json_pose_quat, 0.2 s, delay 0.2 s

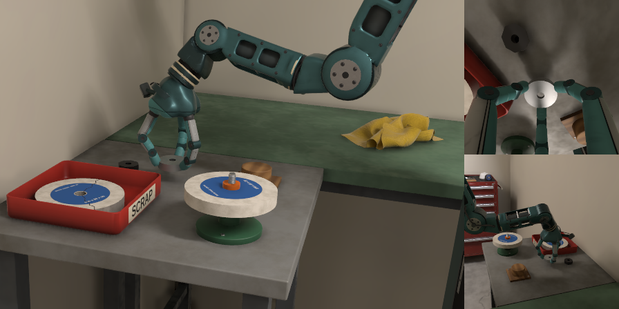R 502 -115 46, 0 0 -100, -95 -31 0, 47, tips 0 -33 151, 27 16 151, -27 15 151. Base. Camera 365 1029 434, 2 -95 -31, -100 -4 6
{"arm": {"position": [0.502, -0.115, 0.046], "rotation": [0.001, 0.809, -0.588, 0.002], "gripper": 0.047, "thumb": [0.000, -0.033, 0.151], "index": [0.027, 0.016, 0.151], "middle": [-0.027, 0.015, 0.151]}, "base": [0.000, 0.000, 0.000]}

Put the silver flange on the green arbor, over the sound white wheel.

{"arm": {"position": [0.463, -0.049, 0.095], "rotation": [-0.001, 0.861, -0.508, 0.000], "gripper": 0.032, "thumb": [0.000, -0.008, 0.141], "index": [-0.002, -0.002, 0.135], "middle": [0.002, -0.002, 0.135]}}
